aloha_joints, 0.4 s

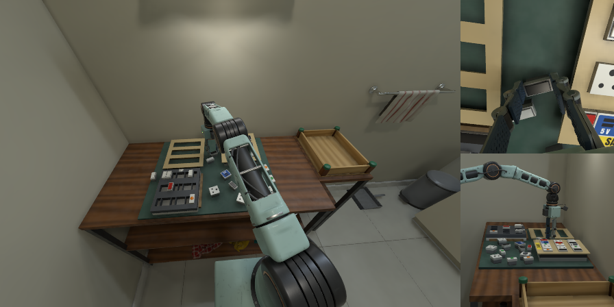R joints -17 72 -7 38 7 70 -10, 698 182 59, 0 0 -100, 38 -92 0, 43. Torso joints 420. Base. Camera 2 129 710, 71 -5 -70, -8 -100 0
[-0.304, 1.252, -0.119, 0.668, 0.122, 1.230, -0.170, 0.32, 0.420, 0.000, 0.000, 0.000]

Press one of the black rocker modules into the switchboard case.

[-0.362, 1.116, -0.148, 0.768, 0.134, 1.269, 0.016, 0.24, 0.420, 0.000, 0.000, 0.000]
